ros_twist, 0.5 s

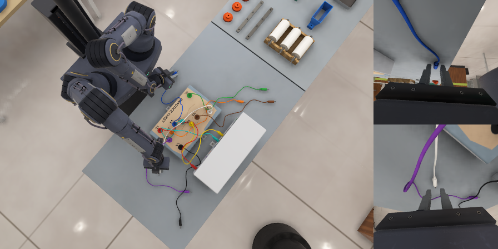R 527 -265 919, 20 -28 -94, 82 58 0, 22. L 267 158 880, 7 71 -70, -99 10 0, 22. Base. Camera 617 -150 2131, -10 11 -99, 78 63 -1

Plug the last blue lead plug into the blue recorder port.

right_twist: {linear: {x: 0.000, y: 0.000, z: 0.000}, angular: {x: 0.00, y: 0.00, z: 0.00}}
right_gripper: {position: 0.022}
left_twist: {linear: {x: 0.000, y: 0.001, z: -0.004}, angular: {x: -0.01, y: -0.01, z: 0.00}}
left_gripper: {position: 0.000}
cmd_vel: {linear: {x: 0.000, y: 0.000}, angular: {z: 0.000}}
